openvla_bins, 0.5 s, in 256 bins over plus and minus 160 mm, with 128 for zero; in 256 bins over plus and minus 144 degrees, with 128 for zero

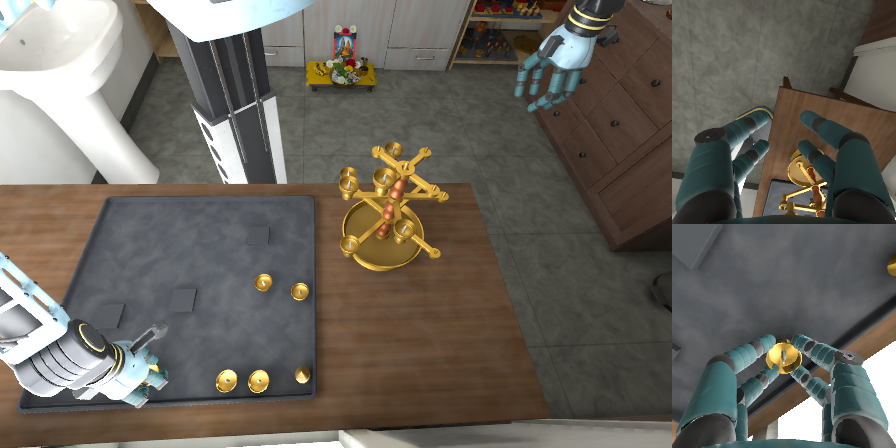R -350 280 572, -5 52 85, 74 59 -32, 16, tips 19 -16 131, 19 16 131, -19 14 131, -19 -13 131. L 414 -265 642, -5 53 85, 25 83 -50, 32, tips 19 24 131, 19 -24 131, -19 -24 131, -19 24 131. Base. Camera 686, 5 -52 -85

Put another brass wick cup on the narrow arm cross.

132 116 112 128 128 128 0 128 130 127 128 125 127 128 125 127 128 131 127 128 128 128 128 128 128 73 128 128 128 128 128 128 128 128 128 128 128 128 128 128 128
